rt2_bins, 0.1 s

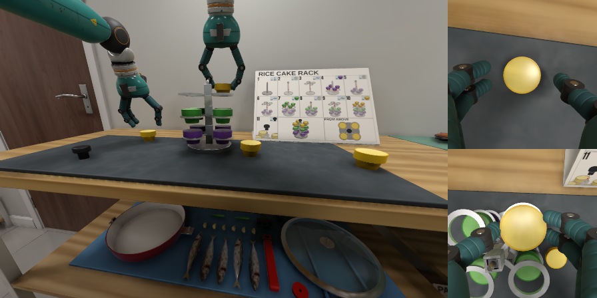R 661 -57 193, 35 -6 -93, -17 -99 0, 44, tips 0 -31 145, 12 30 147, -12 30 147. L 737 201 78, 36 -6 -93, -18 -98 0, 69, tips 0 44 146, 12 -42 147, -12 -43 147. Camera 193 -10 142, 95 -10 -30, -11 -99 0

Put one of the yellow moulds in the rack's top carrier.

0 128 128 125 128 128 128 196 128 128 128 128 128 128 128 128 128 128 128 128 128 128 128 115 128 128 128 128 128 128 128 128 128
